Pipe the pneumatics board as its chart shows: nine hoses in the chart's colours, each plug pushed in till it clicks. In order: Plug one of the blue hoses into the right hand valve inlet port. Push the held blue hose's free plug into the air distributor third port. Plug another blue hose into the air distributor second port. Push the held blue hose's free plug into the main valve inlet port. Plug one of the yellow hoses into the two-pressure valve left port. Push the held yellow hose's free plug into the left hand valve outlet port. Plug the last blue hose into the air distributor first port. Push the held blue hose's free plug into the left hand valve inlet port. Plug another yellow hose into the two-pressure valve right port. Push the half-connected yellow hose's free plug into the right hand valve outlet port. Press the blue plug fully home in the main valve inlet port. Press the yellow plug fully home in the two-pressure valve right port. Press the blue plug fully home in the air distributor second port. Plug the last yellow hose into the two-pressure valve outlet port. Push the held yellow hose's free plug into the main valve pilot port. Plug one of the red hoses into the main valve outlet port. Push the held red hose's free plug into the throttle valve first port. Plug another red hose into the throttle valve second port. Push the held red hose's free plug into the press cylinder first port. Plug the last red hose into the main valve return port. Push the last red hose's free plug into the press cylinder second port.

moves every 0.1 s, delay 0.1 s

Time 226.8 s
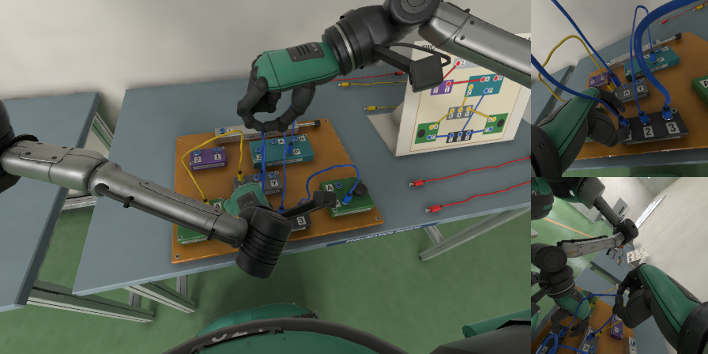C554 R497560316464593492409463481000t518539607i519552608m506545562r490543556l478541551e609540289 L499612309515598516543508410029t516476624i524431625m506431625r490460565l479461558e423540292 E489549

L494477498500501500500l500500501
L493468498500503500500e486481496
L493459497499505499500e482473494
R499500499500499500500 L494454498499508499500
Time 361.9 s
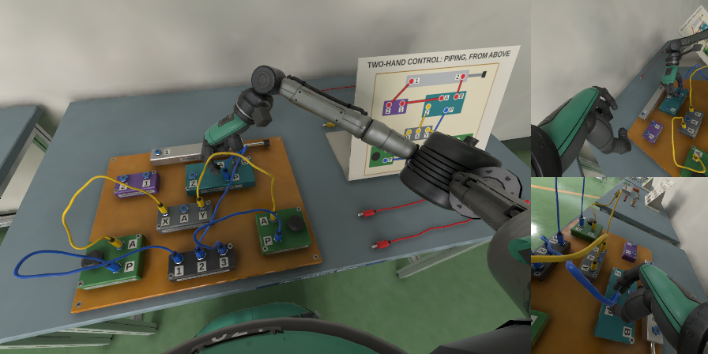C554 R477609335503597476400501494028t515525624i524567626m506569625r490541562l478539556e568567305 L403545314526595517465525410025t517481607i516426607m506456574r490460566l479461560e373529204 E489549

Rr500500502l501500502
Rr500500502
Ri500499500r500500502l500500502
R500499501t500499500i500501500m500501500r500500502l500500501
R500494508i500501500
R499486515
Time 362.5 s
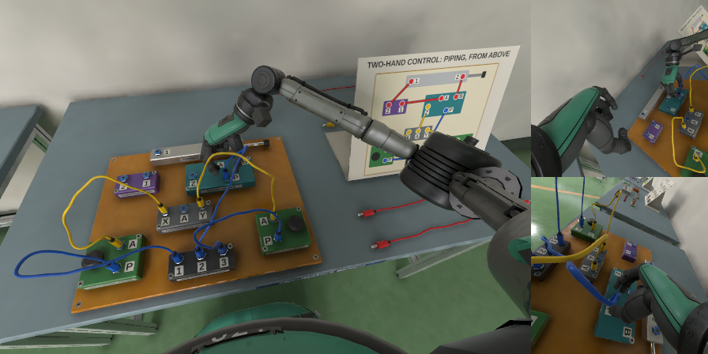C554 R477609336503597476400501494030t515524624i524569626m506569625r490540565l478539559e568567305 L403545314526595517465526410025t517481607i516426607m506456574r490460566l479461560e373529204 E489549

R499475521500501501500
R500466523
R499461521500500501500
R497464515499498501500
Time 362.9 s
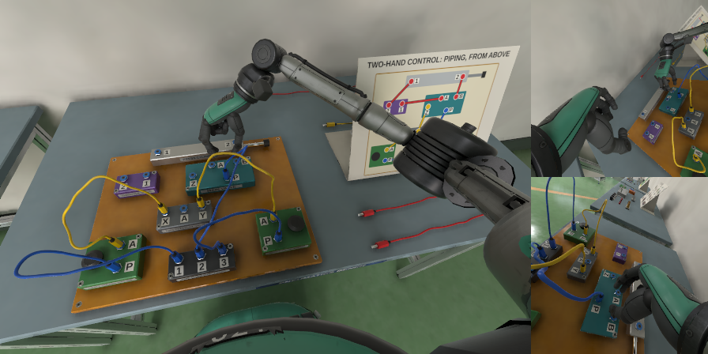C554 R476599344502597476400501495032t515524624i524570626m506570625r490540566l479539559e564562308 L403545314526595517465525410025t517481607i516426607m506456574r490460566l479461560e373529204 E489549

R492476504499492501500
R487488495500487500500
R484495491501484500500
R483497489500483500500
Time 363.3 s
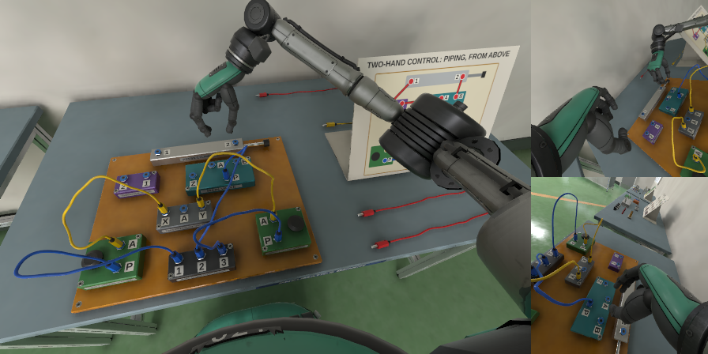C554 R473588347504597475401500484032t515523624i524570626m506570625r490540566l479539559e556556312 L403545314526595517465525410025t517481607i516426607m506456574r490460566l479461560e373529204 E489549

R483498488500483500500
R483498488500483500500
R484500484500485500500
R484502479500487500500e484496498
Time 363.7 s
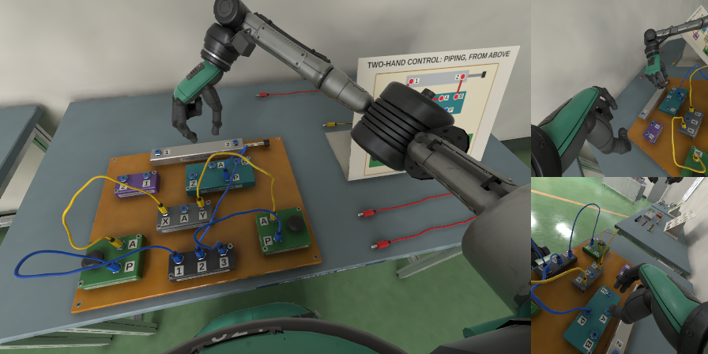C554 R466587342510597477409500459032t515523624i524570626m506570625r490540566l479539559e544553313 L403545314526595517465525410025t517481607i516426607m506456574r490460566l479461560e373529204 E489549

R486508471500492499500
R489513466
R494519469500499500500
R499523477
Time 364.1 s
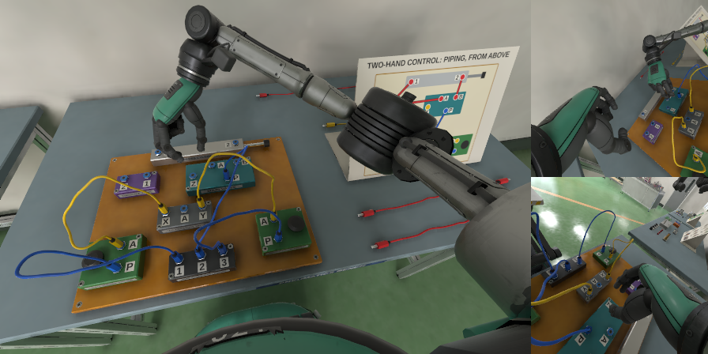C554 R460590330514597478415501447032t515523624i524570626m506570625r490540566l479539559e541555311 L403546314526595517465526410025t517481607i516426607m506456574r490460566l479461560e373529204 E489549

R501526484500499500500
R503526488
R503522491500500499500
R502515493
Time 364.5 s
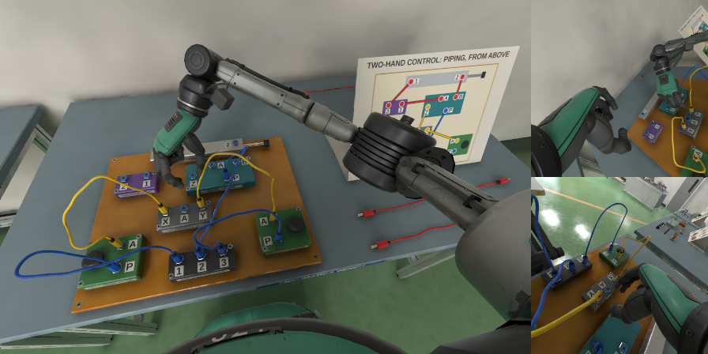C554 R460601322514597479416501446032t515523624i524570626m506570625r490540566l479539559e545563309 L403546314526595517465526410025t517481607i516426607m506456574r490460566l479461560e373529204 E489549

R501507496
hold
hold
R502502498
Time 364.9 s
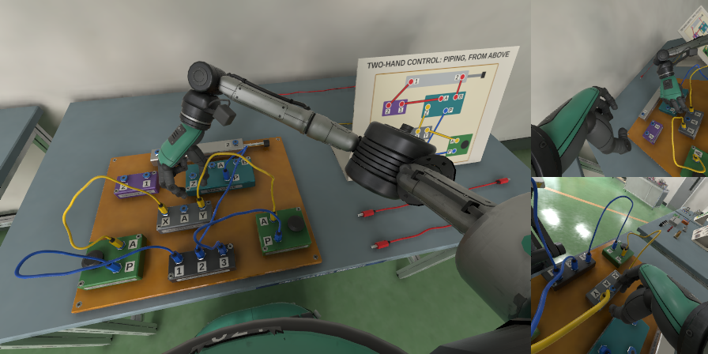C554 R461605320515597479416501446032t515523624i524570626m506570625r490540566l479539559e546565308 L403546314526595517465526410025t517481607i516426607m506456574r490460566l479461560e373529204 E489549

R504504495
R506506491501499500500
R507507488e512504499
R506506490
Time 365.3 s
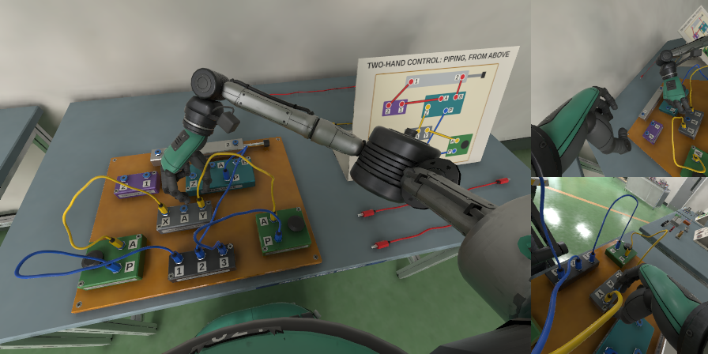C554 R462607317515597480416502446032t515523624i524570626m506570625r490540566l479539559e548566307 L403546314526595517465526410025t517481607i516426607m506456574r490460566l479461560e373529204 E489549

R504504493
R502502496500500501500
hold
R500500500
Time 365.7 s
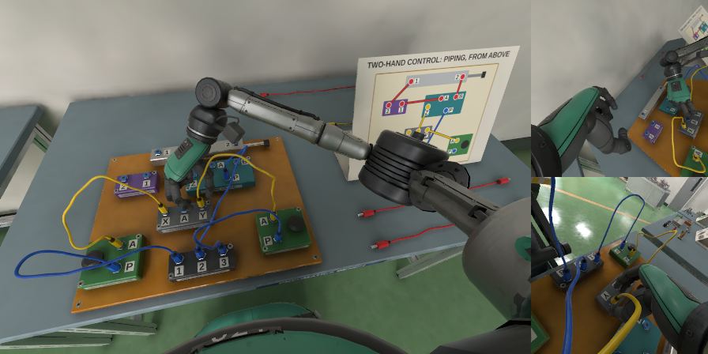C554 R464609315514597480416501446032t515523624i524570626m506570625r490540566l479539559e552568307 L403545314526595517465526410025t517481607i516426607m506456574r490460566l479461560e373529204 E489549

hold
Rt500503500i500496500m500497500
R500499501t500505500i500494500m500495500
R501498502t500505500i500494500
Rt500505500i500494500m500495500
R500499500t500504500i500494500m500495500
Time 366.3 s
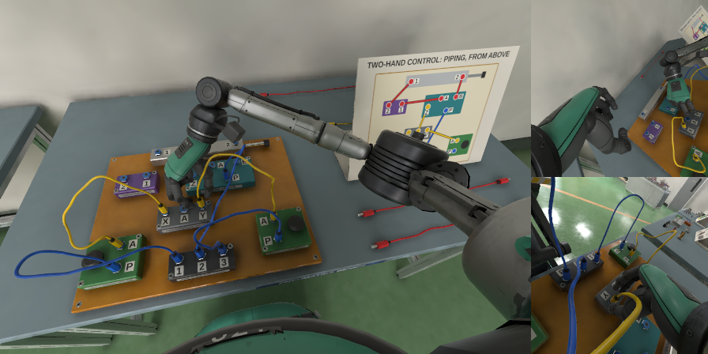C554 R464608315514597480416501446023t515528624i524565626m506566625r490540566l479539559e552568307 L403545314526595517465526410025t517481607i516426607m506456574r490460566l479461560e373529204 E489549

Rt500504500i500494500m500495500
Rt500504500i500494500m500495500
Rt500504500i500494500m500495500
Rt500504500i500493500m500495500
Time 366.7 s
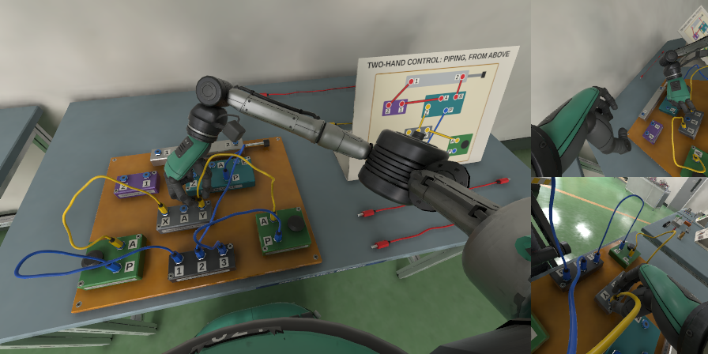C554 R464608315514597480416501446012t515532624i524558626m506560625r490540566l479539559e552568307 L403546314526595517465526410025t517481607i516426607m506456574r490460566l479461560e373529204 E489549

Rt500500499i499493499m500495500
Rt500501500m500499500
Rt500509498i498495498m500496498r500500499
R501504501t501516496i498493497m500494497r500500497l501500497
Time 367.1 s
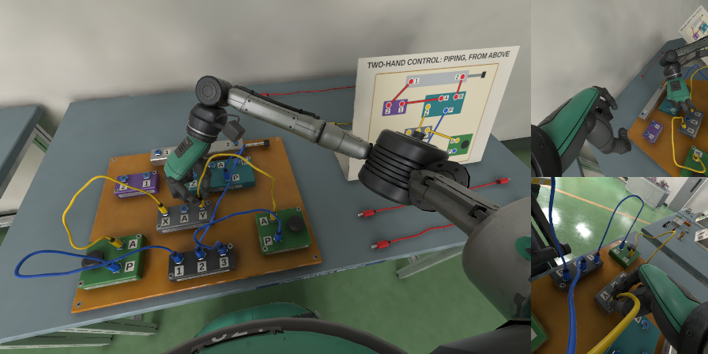C554 R464608315514597480416501446007t515532624i524552626m506556626r490540566l479539559e552567307 L403546314526595517465526410025t517481607i516426607m506456574r490460566l479461560e373529204 E489549

R501508502t501517495i498493497m500493497
R501510501t501513496m500494497r500500497
R501511501t501514496r500500497l501500497
R501510501t501515495m499493497
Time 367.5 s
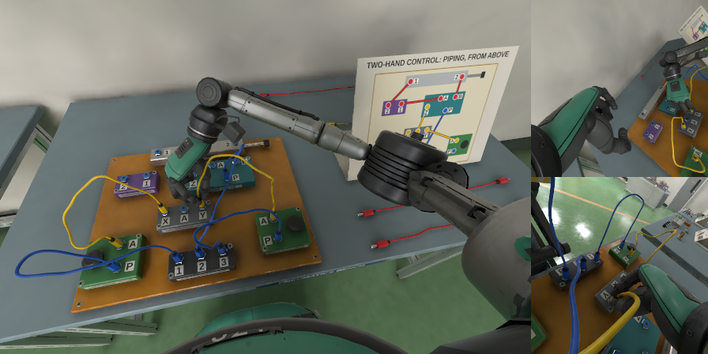C554 R464609316513597480416501446004t515535625i524552626m507556625r490540563l479539557e551568307 L403545314526595517465526410025t517481607i516426607m506456574r490460566l479461560e373529204 E489549

Rt501516495i498492497r500500497
R502510501t501517494i498491497m499492497r500501497l500501498
Rt501518494
R501509501i497491496
R501505501t500511496i498497498m500497498r500500501l501500501
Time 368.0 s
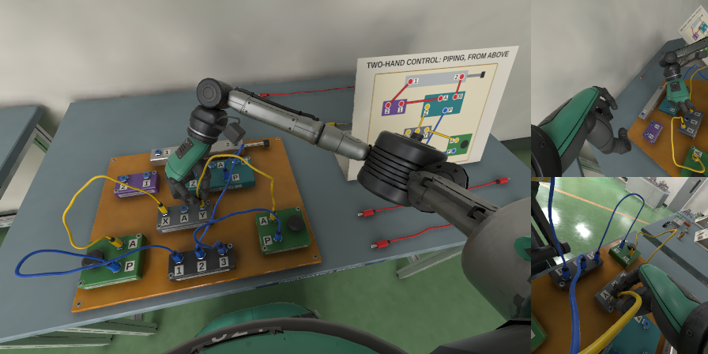C554 R464609316513597480416500446004t516535624i525552626m506556625r490541559l479540553e551568307 L403545314526595517465526410025t517481607i516426607m506456574r490460566l479461560e373529204 E489549

R501502501t499499499i499508500m500506499r500500503l501498503
R501501501t499490500i499515500m500512500r500499504l500499505
Rt499488500i500514500m500512500
Ri499512500m500509501r500500502l500500503
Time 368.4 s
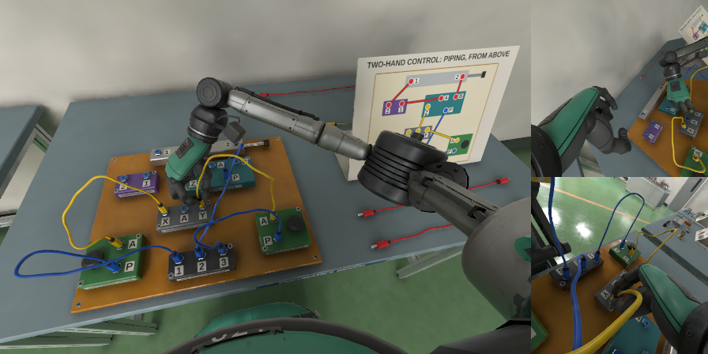C554 R464609316514597480416501446012t516534624i524559626m506561625r490540561l479539556e551568306 L403545314526595517465525410025t517481607i516426607m506456574r490460566l479461560e373529204 E489549

Rt500496500i499505499m500503500r500500502
Ri499501500r500500502l500500502
Rr500500502
Rr500500502
hold
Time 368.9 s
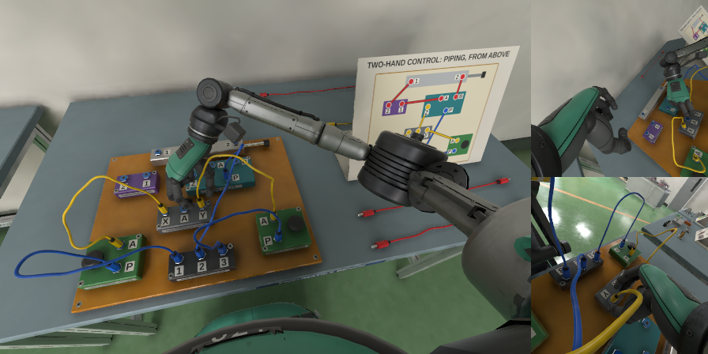C554 R464609316514597480416501446030t515524624i523569626m506569625r490540565l479539560e551568307 L403545314526595517465526410025t517481607i516426607m506456574r490460566l479461560e373529204 E489549

R500499500
R496493505
R492485512499501499500
R490473518
R490462520499501500500
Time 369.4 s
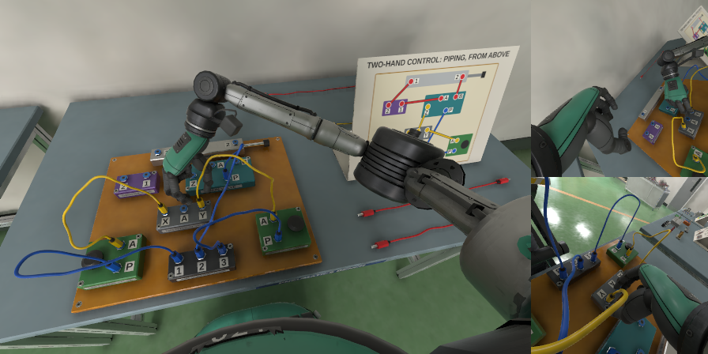C554 R462606318514597480416501446030t515524624i523569626m506569625r490540566l479539560e549566308 L403545314526595517465526410025t517481607i516426607m506456574r490460566l479461560e373529204 E489549

R492456517
R495453513500502501500
R496451507500503501500e495476508
R497450502500503500500e497476507
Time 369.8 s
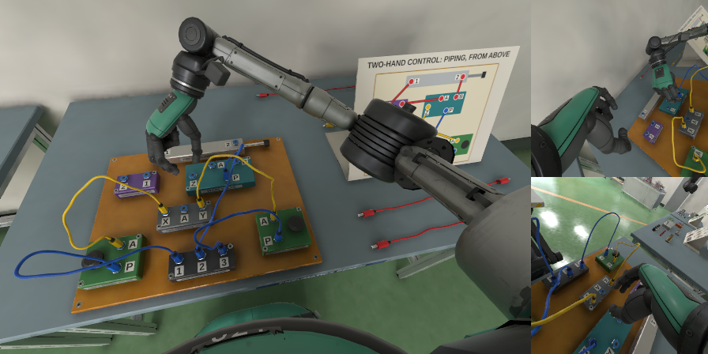C554 R459588326514597478415501448030t515524624i523569626m506569625r490540566l479539560e543557311 L403546314526595517465526410025t517481607i516426607m506456574r490460566l479461560e373529204 E489549

R499454498500505500500e500481506
R500461495499507500500e505487504
R503475492499511500500
R506488488499515500500
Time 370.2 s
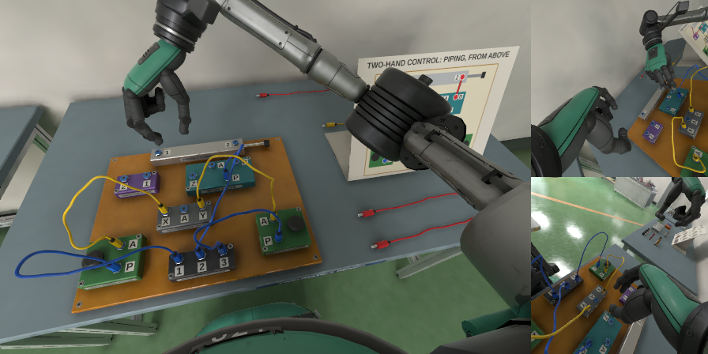C554 R458569326512597477411500455030t515524624i523569626m506569625r490540566l479539560e543548314 L403546314526595517465526410025t517481607i516426607m506456574r490460566l479461560e373529204 E489549

R507494485498517499500
R507495484498517499500
R507496484498517500500
R507496484498517500500
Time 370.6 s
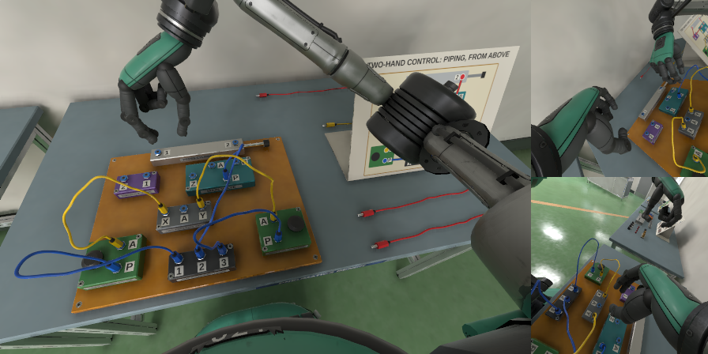C554 R460565320506596474402500478030t515524624i523569626m506569625r490540566l479539560e553551314 L403546314526595517465526410025t517481607i516426607m506456574r490460566l479461560e373529204 E489549

R506496484498517500500
R506497485498517499500
R505498488499514499500
R504498491499509500500
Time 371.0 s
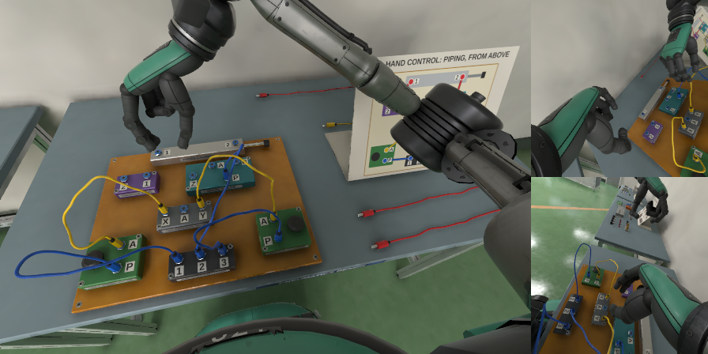C554 R463563313499596471400500504030t515524624i523569626m506569625r490540566l479539560e562554312 L403546314526595517465526410025t517481607i516426607m506456574r490460566l479461560e373529204 E489549

R502498495499504500500
hold
R500500500500500500500
R500500500
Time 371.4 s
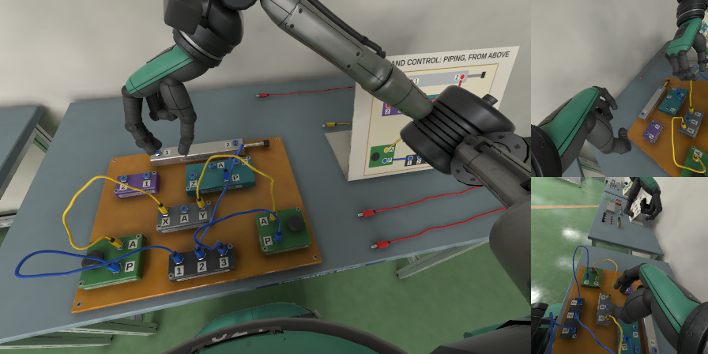C554 R464562310496595471401500513030t515524624i523569626m506569625r490540566l479539560e565554312 L403546314526595517465526410025t517481607i516426607m506456574r490460566l479461560e373529204 E489549

R500501499t500499500i500501500m500501500
R497508494500499500500
R493517488500497500500
R492530484501496499500
R494540483501496499500
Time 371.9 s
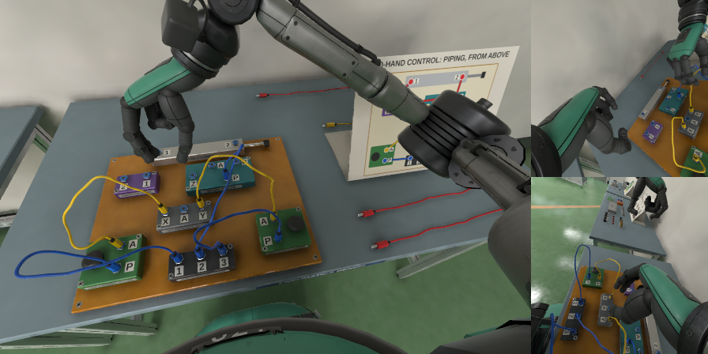C554 R462566308497595470401500511032t515523624i523570626m506570625r490540566l479539560e564556311 L403546314526595517465526410025t517481607i516426607m506456574r490460566l479461560e373529204 E489549

R498546485500497500500
R503546488500498501500e513518489
R508540488
R511532487501500500500
